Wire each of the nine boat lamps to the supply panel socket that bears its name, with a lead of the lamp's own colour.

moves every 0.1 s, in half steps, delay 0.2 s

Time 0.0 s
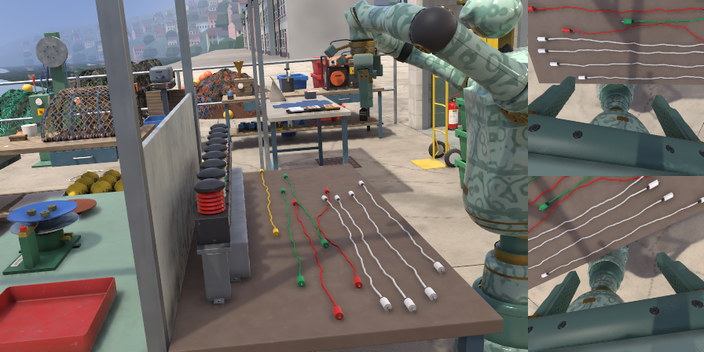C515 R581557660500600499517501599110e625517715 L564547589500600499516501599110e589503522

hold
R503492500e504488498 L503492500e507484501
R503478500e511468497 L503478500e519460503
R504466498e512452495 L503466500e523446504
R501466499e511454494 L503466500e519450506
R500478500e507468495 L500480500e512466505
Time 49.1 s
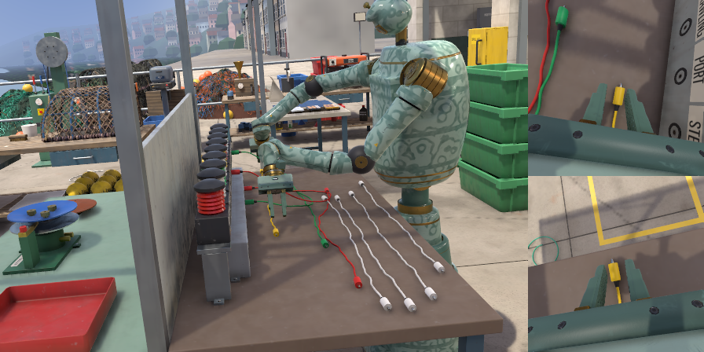C515 R491636833498582557600499505027e552552808 L503635629503582442400501495027e572599648

hold
B502499499
B504498499
B504498499
hold
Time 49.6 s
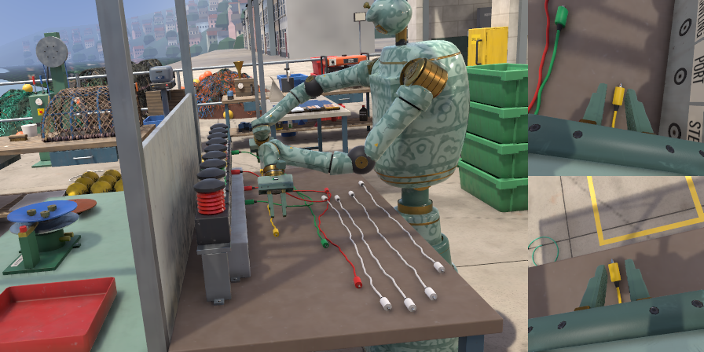C515 R490636833498582557600499505027e552552808 L503635629503582442400500495027e572599648

hold
R504496498
hold
hold
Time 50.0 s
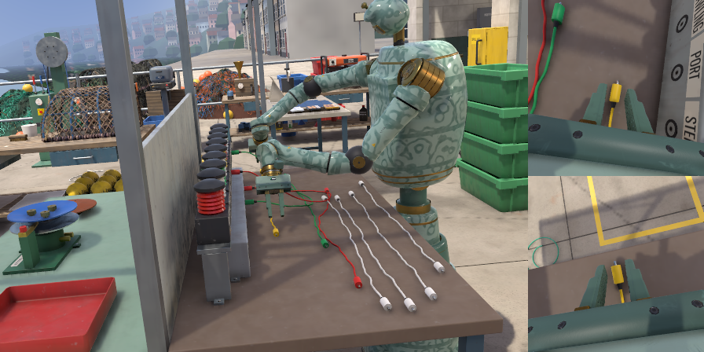C515 R489636834498582557600499505027e551552808 L502635630503582442400500495027e571599649

R499510499 L499510499
R497522495500498500500 L496522496
R495536490499496501500 L494538495500502500500
R495546490499496501500 L493548493501502501500
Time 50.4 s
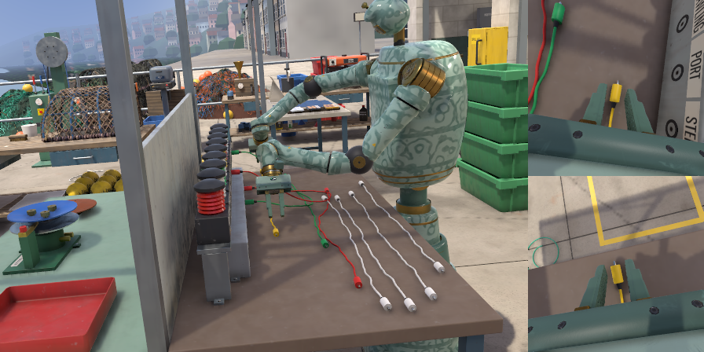C515 R489637834498582557600499505027e551552808 L502636630503582442400500495027e571599648

R497546495501496501500 L496546496
R498538496 L497536497
R500524497 L500524500
R500512500 L501514501
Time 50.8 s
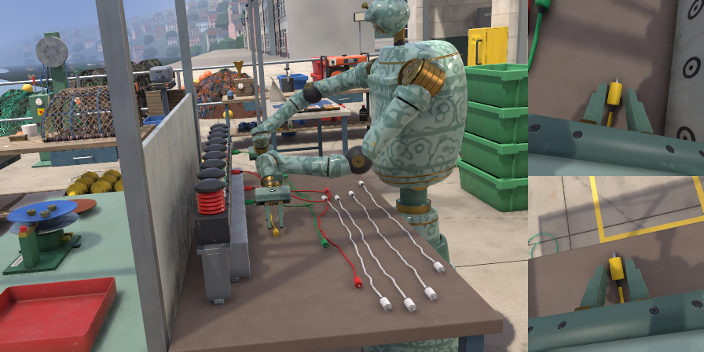C515 R488646832496582557600500508027e550559803 L500646628502582442400500496027e570598645

hold
hold
hold
R500504500499500499473 L500502500500500500473
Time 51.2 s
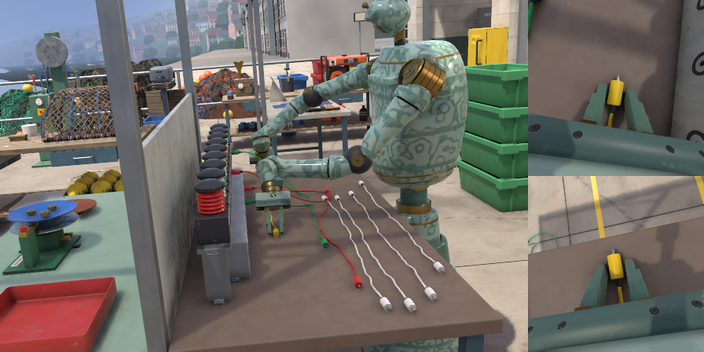C515 R488649832495582558600500508027e550562801 L500649628502582442400500496027e569598645

hold
R503504500
L500502500
hold
hold
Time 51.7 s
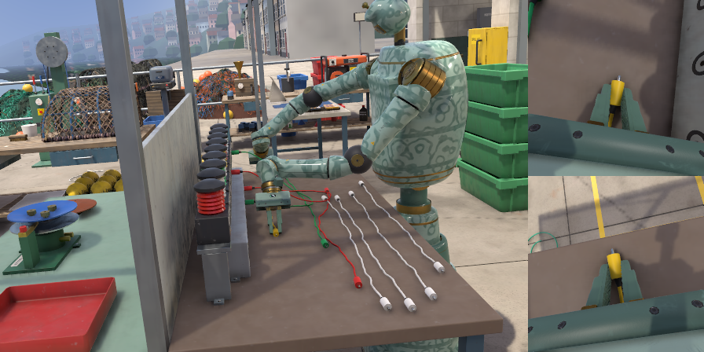C515 R488649832495582557600500508016e549563800 L500649628502582442400500496016e569598645

R503496500500496500500 L500490503500504500500
R503486497500490500500 L498478506500510500500
R498470496499482501500 L498464509500516500500
R498460493499476501500 L495458512500522500500e512510489
R498454490500470500500 L489456512500530500500
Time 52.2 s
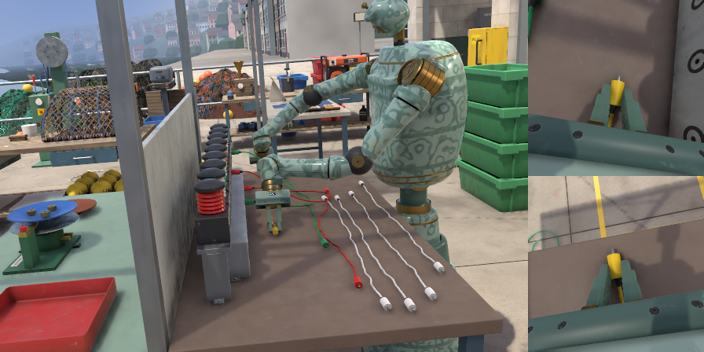C515 R488648832493582557599500512016e550560803 L500647629500582442400500500016e570599645

R497454489500464500500 L485458514500536500500
R495456490500462500500 L482464514500536500500
R497460492500462500500 L481468515500536500500
R497462492500462500500 L481472515500538500500
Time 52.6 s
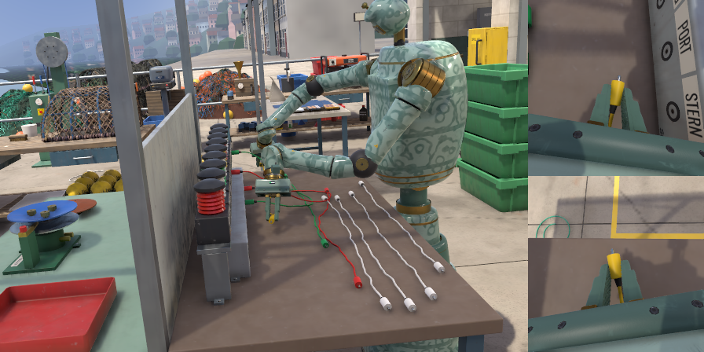C515 R487639830480582554594500534016e554551813 L497638632488582444402500521016e573601642

R495462493500462500500 L481472515501538501500
R495462493500462500500 L482472514501536501500e501496466
R497462492500462500500 L483472517500538500500
R498464490500462500500 L483472517500538500500
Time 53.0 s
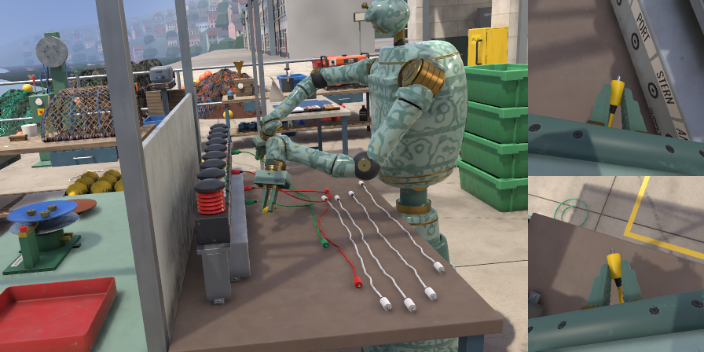C515 R486631828466582546581500559016e561544821 L493632635473582450412500548016e574602638

R498464490499464501500 L483472517501536501500
R498464487499464501500 L483472517501538501500
R502466480500466500500 L483472517500538500500
R509470463500470500500 L483472517500536500500e492484466
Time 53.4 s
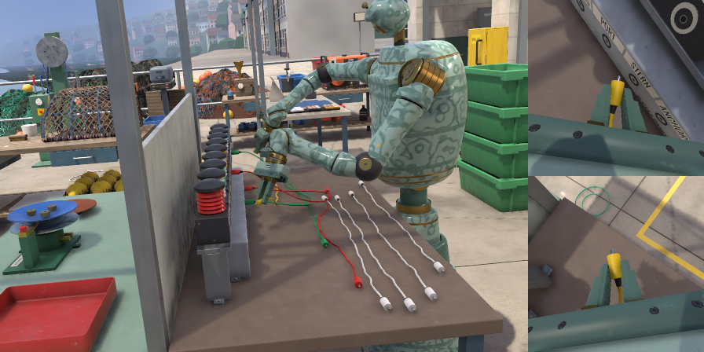C515 R486623826454582534561500580016e568540827 L489626639460582460429500570016e574600631

R517476445500474500500 L483472517500536500500
R524480425501478501500 L484470518501538501500
R532484410500484500500 L484470518501538501500
R535484400500486500500 L485472516499538501500
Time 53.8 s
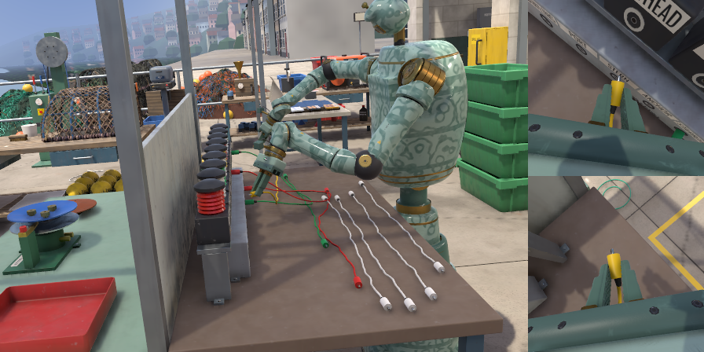C515 R487617818448582523540500591016e574537831 L485620643450582472452500587014e572597624

R536486396500486500500 L485472516499536501500
R535488395500486500500e472488480 L488474516501532501500
R535488395499488499500e465484477 L490478515501528501500
R535488395499488499500 L494486510500520500500
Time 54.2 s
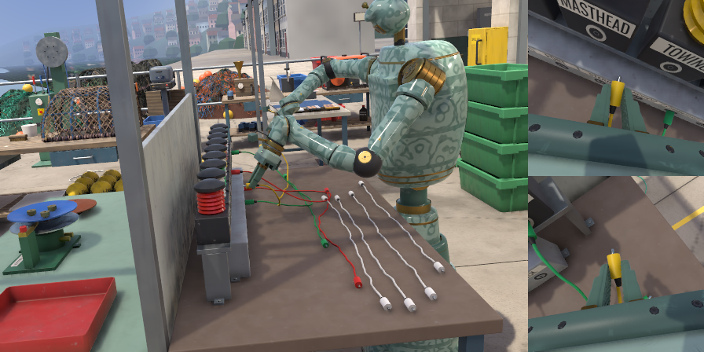C515 R494614797445582517529500596016e573536830 L482614647444582487478500598016e571594619

R531492396500488500500 L496492504500514500500
R521490393500488500500
R516496391500488500500
R510500389499488499500 L501500501
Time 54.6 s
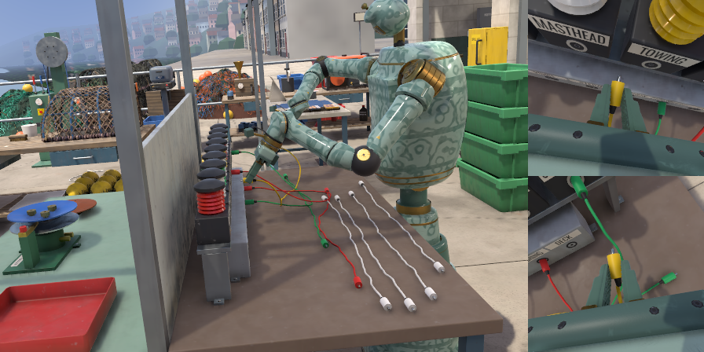C515 R501611774443582512520500598016e564533823 L480610649442582497494500600016e569592616

R505502389499488499500
R502502389500488500500
R501502391499488501500
R497508398499490501500
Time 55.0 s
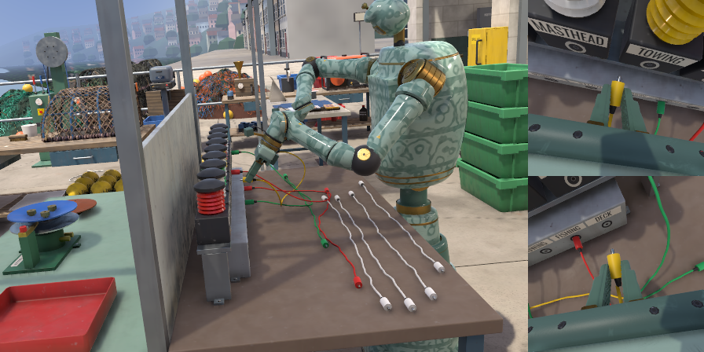C515 R503611749443582507512500599016e550533808 L480610649442582497495500600016e569592616

R492518410499490499500
R482532430499490499500
R470550452500490500500
R459566474499492501500
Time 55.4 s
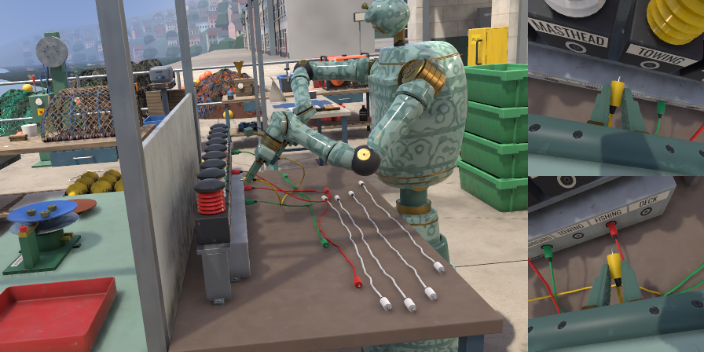C515 R502613727443582502504500600016e540535790 L480610649442582497495500600016e569592616

R453574490499494501500
R454570497499494501500
R460562499500494500500
R472544502500496500500
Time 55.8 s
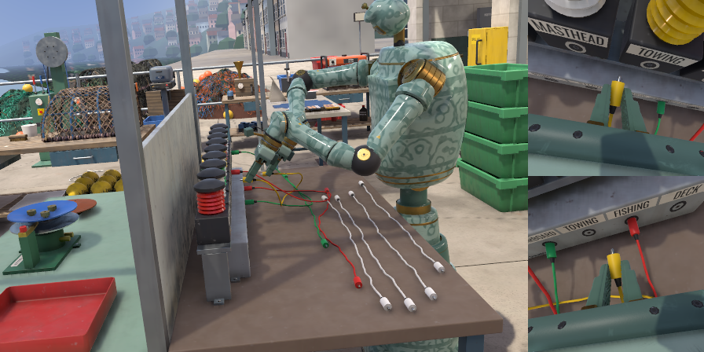C515 R494627720443582499498500600016e538545782 L480610649442582497495500600016e569592616

R482528502
R490514505
hold
hold
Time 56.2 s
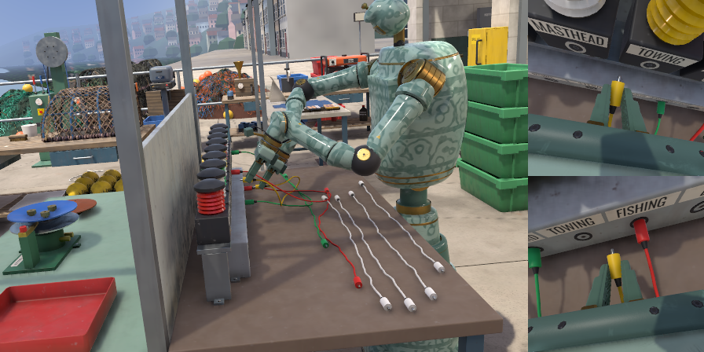C515 R487637719443582497495500600016e539553779 L480610649442582498495499600016e569592616

hold
R500500494 L498500506500500497500
R498502485 L494502516500500494500
R494504473 L490504529501500493500
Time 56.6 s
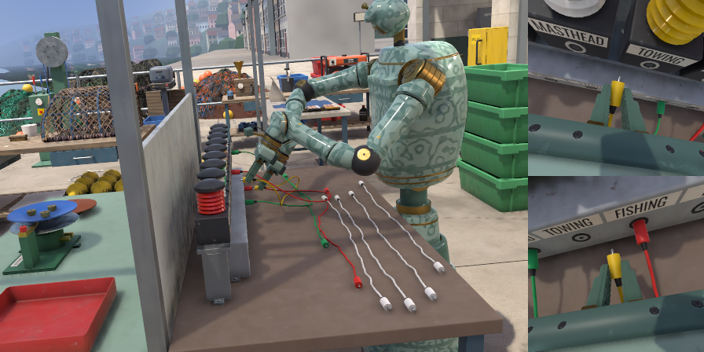C515 R487638720443582497495500600016e539554779 L480610649442582498495499600016e569592616

R491506465 L487506536501500490500
R488506460 L482506538501500490500
R485506463 L481506534500500492500
R484504473 L480504522
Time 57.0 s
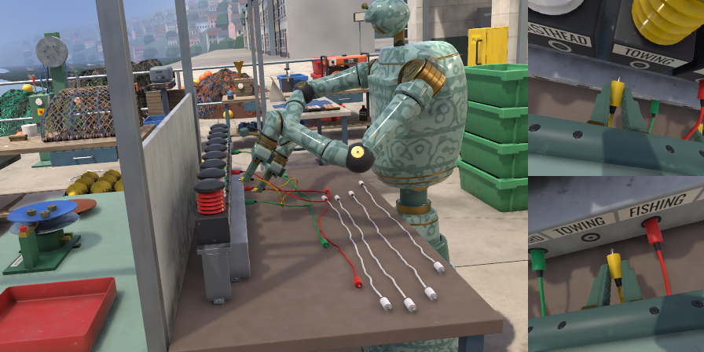C515 R485639715443582497495500600016e538555773 L477612655447585498495499600016e565590622

R485502484 L479500511500500497500
R484500491 L480498504
R481500497 L482498502
R483500498 L482498500
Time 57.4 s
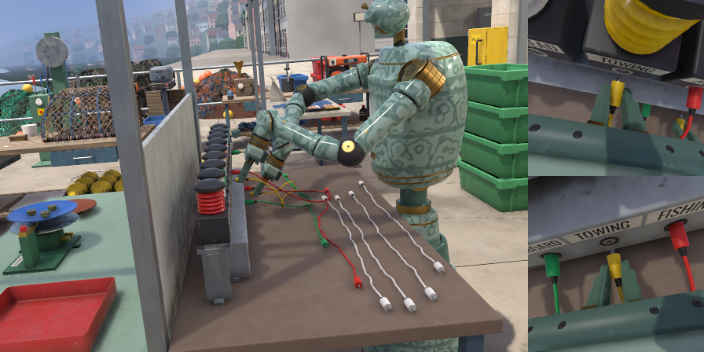C515 R482640708443582497495500600016e538557766 L473613660451587497495500600016e560587628

R483498498 L477498499
R480500498 L474498499
R477500499499498501500 L472500499
R474500499 L470500498
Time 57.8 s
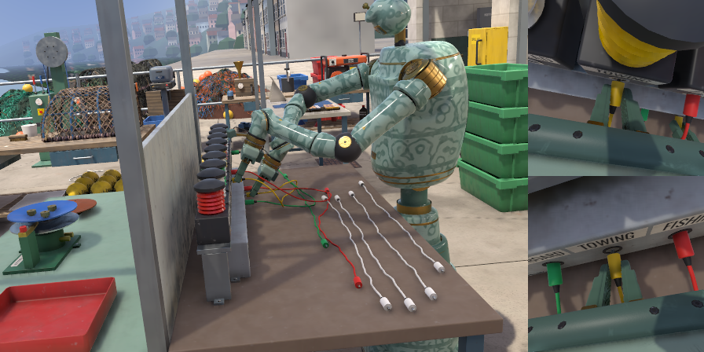C515 R479640708443582497496500600016e538558764 L470613660453588498495500600016e558584630

R472500499
R470500498 L474498499
R470500498
hold
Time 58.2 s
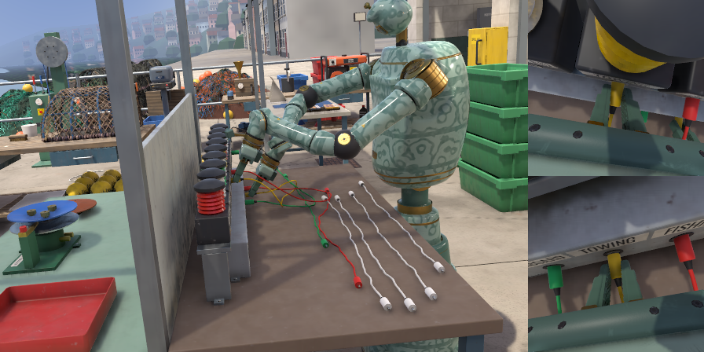C515 R478640708444583497495500600016e539559763 L469613660453588497495500600016e557583631

hold
R484500499 L484498499
R494500500 L496498499e510504485
R503500500 L503500500
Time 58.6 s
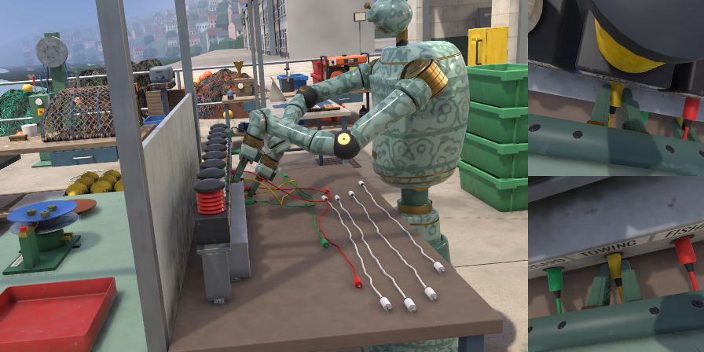C515 R477640708444583497495500600016e539559763 L469613660453588497495500600016e557583631

R507500501 L507500501
R507500501 L507498501
hold
hold
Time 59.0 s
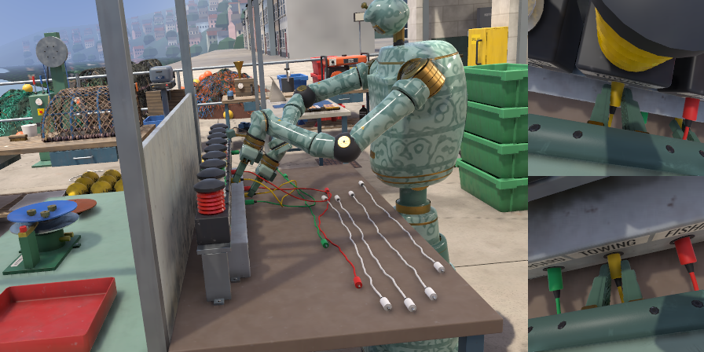C515 R477640708442581497495501600016e538558764 L469613660451587497495500600016e558584629

R506500500500500497511 L506498500500500500511
R506498500 L504498501
R510490501 L508490500
R513480503500502500500 L511480499
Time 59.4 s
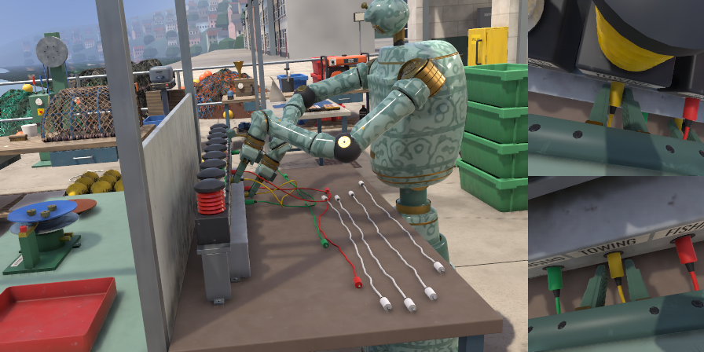C515 R477640708443582496495501600027e538558764 L469613660451587498495500600027e558584629

R523464504500506500500 L521468497500494500500
R537448503500508500500 L529458494500488500500
R550430507501514501500 L537460485500480500500
R557420511503522500500 L543468476499472499500
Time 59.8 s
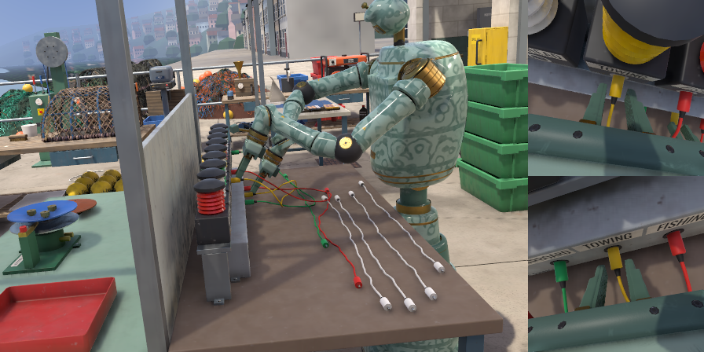C515 R480636708443582497497501600027e538554766 L472609660451587497493500600027e559584628

R555426519501528499500e497446513 L543484466497466500500
R550436534501532499500 L543498458497462500500
R540454551501534499500 L543510455497460500500
R531470568500536500500 L543512452499460501500
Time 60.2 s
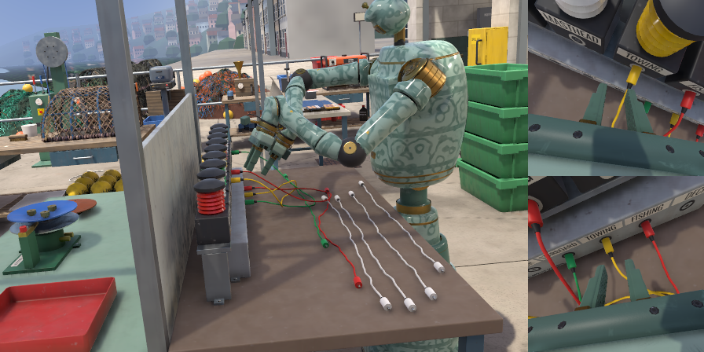C515 R493619712443582508514500599027e536542770 L482602654452587485471501596027e562588628

R523486582500540500500 L544514451497460500500
R519494590501540499500 L545514452497460500500
R517498593501540499500 L544516454497460500500
R517496593501540499500 L545516452497460500500e528526517
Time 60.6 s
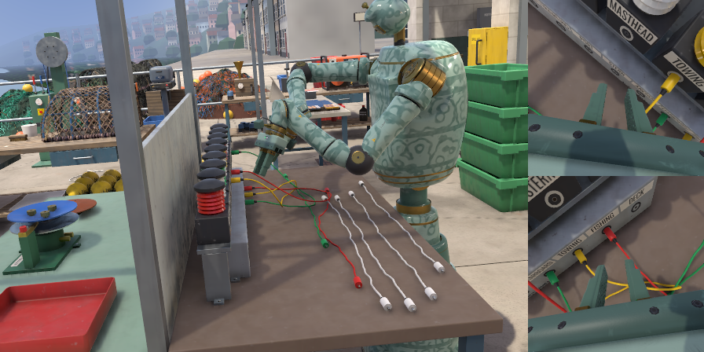C515 R499613726447582523540501591027e537535776 L491605644458586471445501583027e568595630

R518496591501538499500 L545514452497460500500e528524520
R519498590501538499500 L545514452497462500500e529526534
R519498590500540500500 L545514452497462500500e528526547
R517496590501540501500 L547514453497460500500e527522551
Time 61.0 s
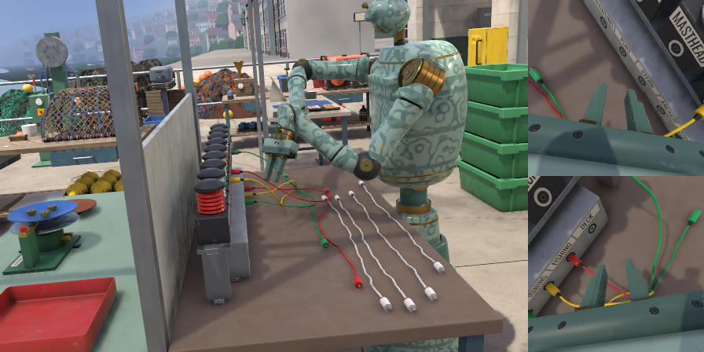C515 R503613747457582537565500576027e540533787 L500608633467585459423501564027e574601634

R518496591503538500500 L547514453497460500500e525516547
R519498587501538499500 L547516453497460500500e524514540
R521504585501538499500 L550524453496460502500e525514533
R518514583501536499500 L551532452496460502500e528514525
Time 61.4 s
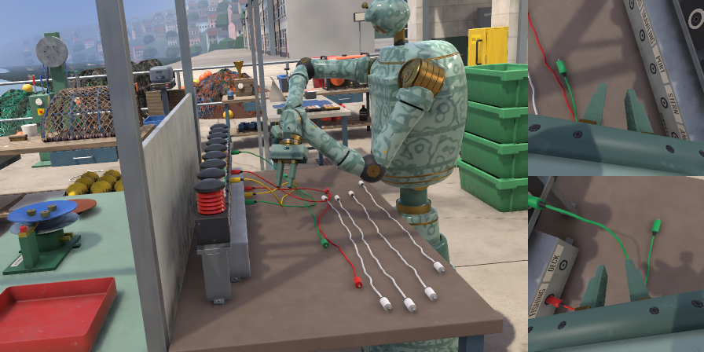C515 R507612766469582548584500554027e544533798 L510611623480584450408501539027e580605643

R517530580500532500500 L554542449497460500500e531514519
R519546575500530500500 L556552446497462500500e533516505
R515560570501528501500 L556560446497462500500e536518489
R514566566501528501500 L556562446497462500500e536516481
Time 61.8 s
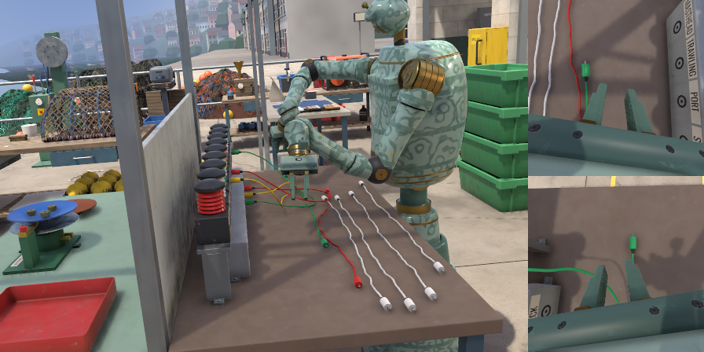C515 R511617784483582554595499530027e550535808 L521619613495583445401501511027e586608649

R515562559500524500500 L551556452497466500500
R513552549500520500500 L543546461499472501500
R509538538500514500500 L534534471499480501500
R506524524500508500500 L520522480500488500500
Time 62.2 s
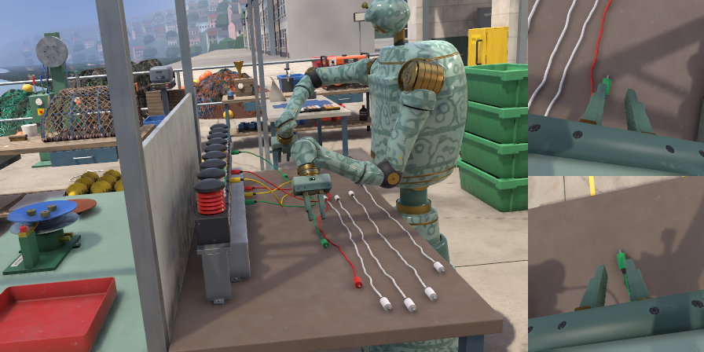C515 R514629797493582557599499513027e553544813 L531630603508582444401501487027e593612646

R502510510 L511510491500494500500
hold
R501500499500500500500
hold
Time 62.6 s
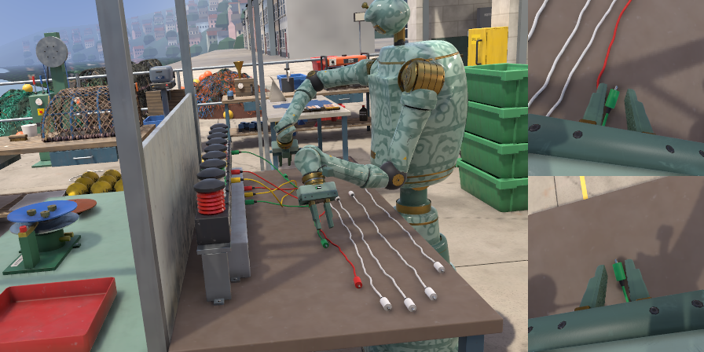C515 R515635802498582557600499505027e555547814 L536636598514582445403500476027e596613645

R500498500
R500498500
B499501500
B497503500
B497503500
L501500499
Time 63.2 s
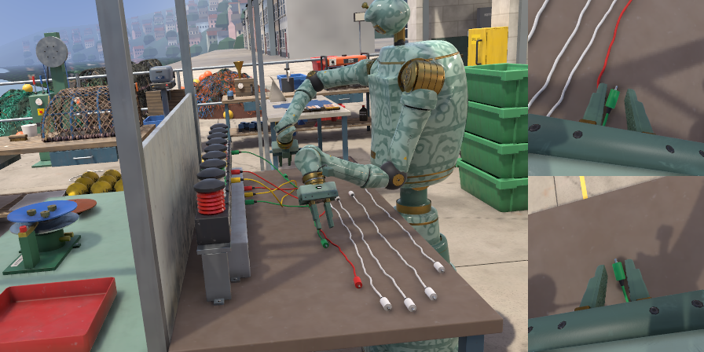C515 R515636802498582557600499505027e555547814 L536636598513582445403500476027e596613645

hold
hold
hold
hold
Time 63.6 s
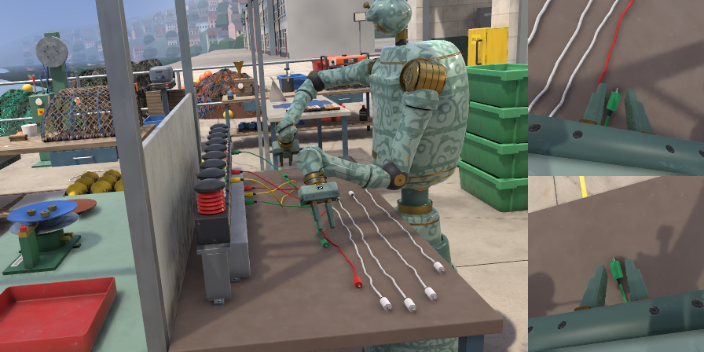C515 R516635801498582558600499505027e556547813 L537636597513582445403500476027e597613644

R499510499500498500500 L499508501500504500500
R497524497500494500500 L498516506500510500500
R497538497499492501500 L496528507500516500500
R497548497499490501500 L493538507500518500500
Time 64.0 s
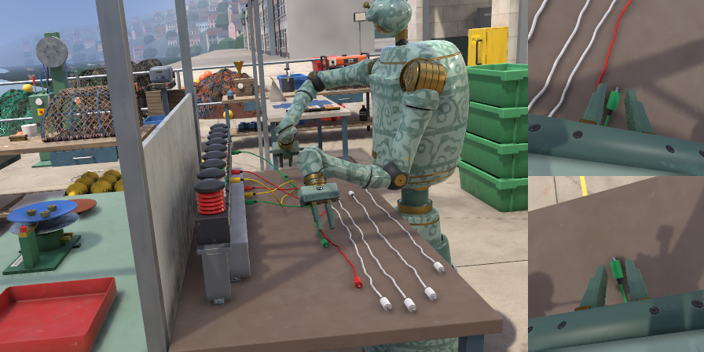C515 R516637801497582557600499506027e556548813 L537637598512582444402500478027e597613644

R497546497 L493538507500516500500
R499538499501496501500 L493534505500510500500
R499524499 L493524502
R501512499 L494516500
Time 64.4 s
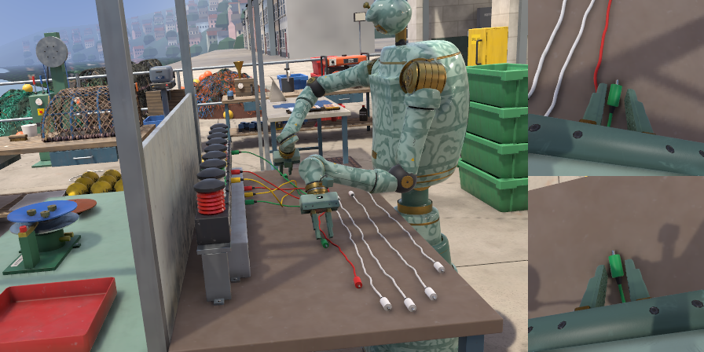C515 R515647801494582557599499512027e555554810 L535645599506582443401500490027e602614639

R501504499 L497510500
L500508500
L501506499e505500488
L501504499
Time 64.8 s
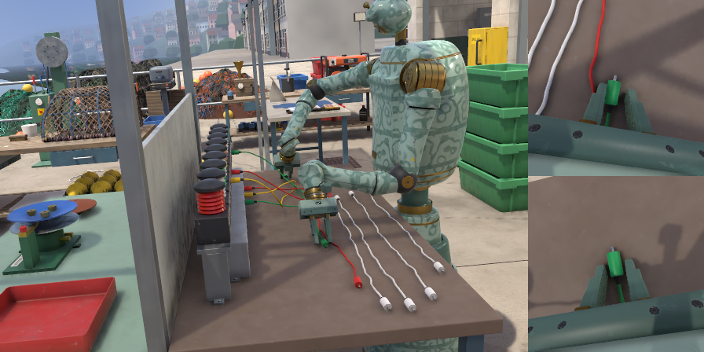C515 R515650801493581558599500513027e554556809 L534648599506582443400500491027e603614638

hold
hold
R500500500500500500473 L500500503500502500473
hold
L500500500
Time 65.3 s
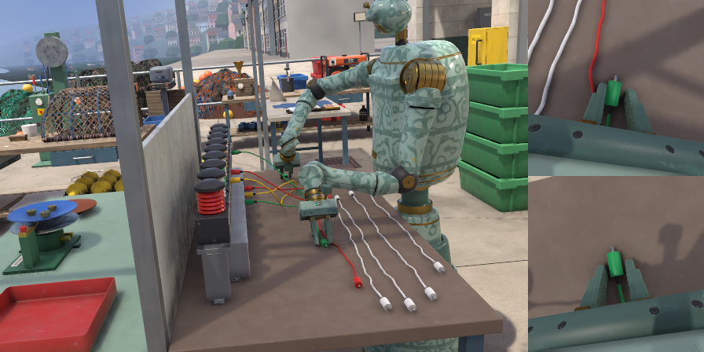C515 R515649801493582557599500513027e554556809 L534649599506582443400500491027e603614636

hold
hold
hold
R501492499500496500500 L500490503500504500500
R500484497499490501500 L499478504500510500500
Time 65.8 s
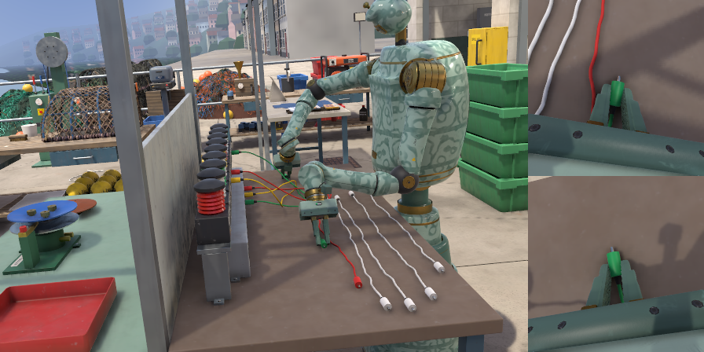C515 R515650801493582557599500513016e554556809 L534649599505582443400500491016e603614636

R500474494499484501500 L499462507500518500500
R498464493500476500500 L498450509500524500500
R497458492501470499500 L495442509500530500500
R497458492500466500500 L494438510499536501500e513502482
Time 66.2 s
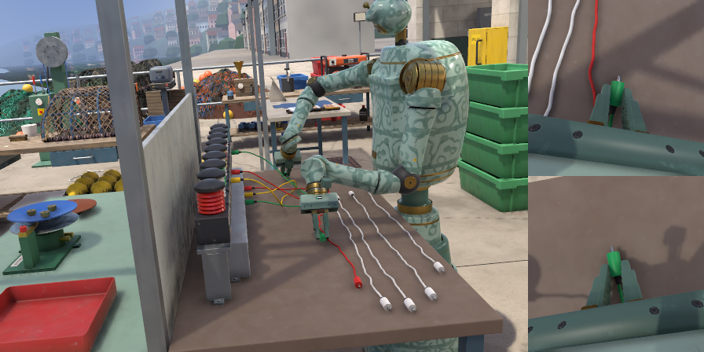C515 R515646800487582556598500522016e555553811 L534643601499582443400500501016e605615636

R497460492500464500500 L494440510499538501500e513500477
R497462495501464501500 L496444507500536500500e510498480
R497464495501464501500 L496452507500532500500e505498483
R497466495500464500500e520466523 L498460506500528500500
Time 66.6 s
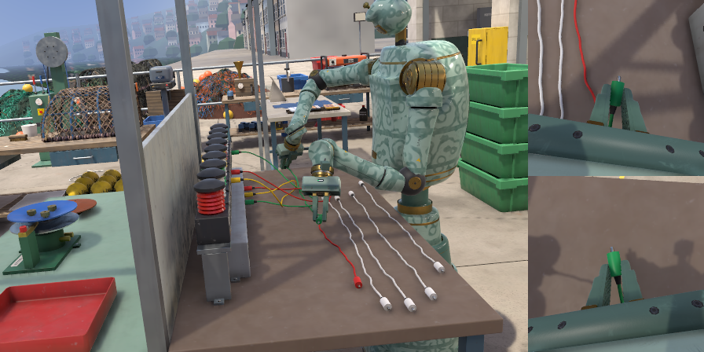C515 R514637798473582551589500546016e558546816 L532630603484582445404500528016e608615633

R495466493500464500500e514456515 L498470506500520500500
R495466493500464500500e512448511 L499480501500512500500
R497466495500466500500e513448509 L500492500500506500500
R497466495501466499500e521458516 L500498500
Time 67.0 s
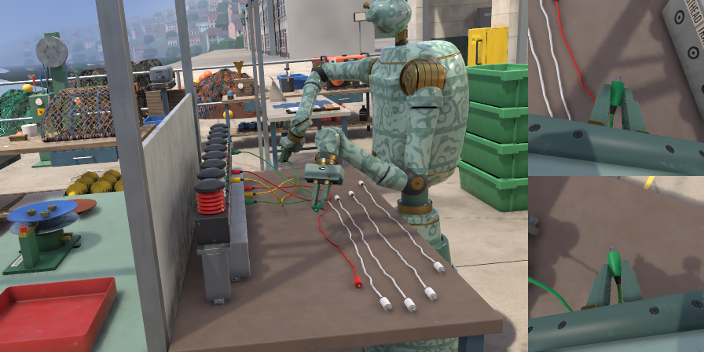C515 R513629796460582541572501569016e562539821 L532622604474582449411500545016e608615630

R495466493501464499500
R498466493501466499500 L500498500
R500468494500470500500
R500474494500472500500
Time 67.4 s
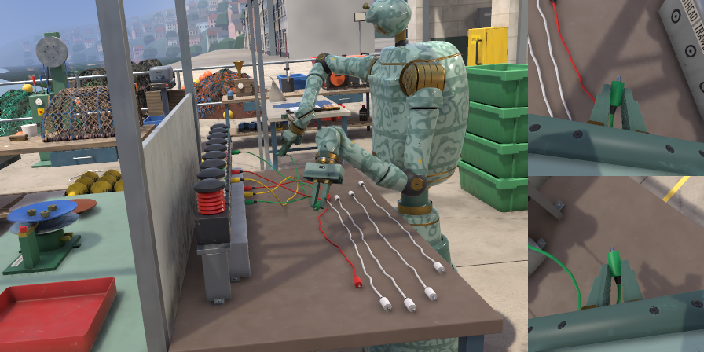C515 R512622795451582530551500586016e567530824 L532622604473582450412500547016e608615630

R500482497500480500500
R500488497500488503500
hold
R500498500500498500500
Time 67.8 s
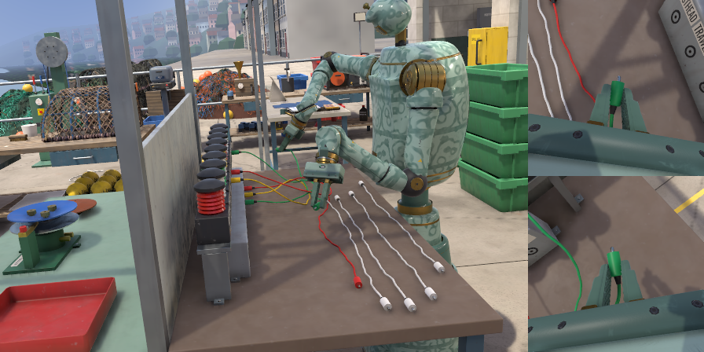C515 R512617794447582520535500594016e575529829 L532622604473582450412500547016e608615630

hold
hold
hold
hold
